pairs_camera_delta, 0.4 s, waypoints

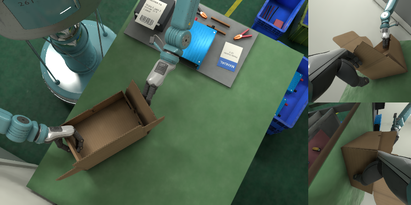R -279 166 1368, 36 74 57, 84 -52 15, 3, tips 16 34 124, 20 53 123, 6 52 124. L -14 -22 1328, -21 72 67, 38 -57 73, 46, tips 15 -17 125, 22 -77 126, 4 -77 125. Base. Camera 1408, 0 -21 -98

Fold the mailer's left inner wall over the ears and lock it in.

R: position x=-1 y=-1 z=+6 rotation rx=+0.0 ry=-0.1 rz=-0.3 grip=-3 thumb thumb_x=+8 thumb_y=+31 thumb_z=-14 index index_x=+0 index_y=-15 index_z=-7 middle middle_x=-1 middle_y=-11 middle_z=-7 | L: position x=-37 y=+31 z=-2 rotation rx=-0.8 ry=+11.9 rz=+12.8 grip=+1 thumb thumb_x=+0 thumb_y=+1 thumb_z=+0 index index_x=+0 index_y=+0 index_z=+0 middle middle_x=+0 middle_y=+0 middle_z=+0 | base forward=+0 left=+0 turn_left=+0.0
